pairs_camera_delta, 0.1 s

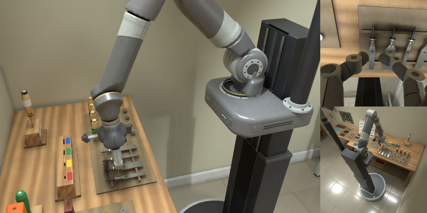R -157 196 1100, 3 81 59, -28 -56 78, 18, tips 0 -22 176, 30 125 156, 0 20 178, -30 125 157. Base. Camera 1721, 1 -84 -54

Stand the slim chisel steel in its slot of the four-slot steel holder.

position x=+0 y=+3 z=+2 rotation rx=-0.1 ry=-0.1 rz=+0.0 grip=+1 thumb thumb_x=+0 thumb_y=+0 thumb_z=+0 index index_x=+0 index_y=+0 index_z=+1 middle middle_x=+0 middle_y=+0 middle_z=+0 ring ring_x=+0 ring_y=+0 ring_z=+0 | base forward=+0 left=+0 turn_left=+0.0
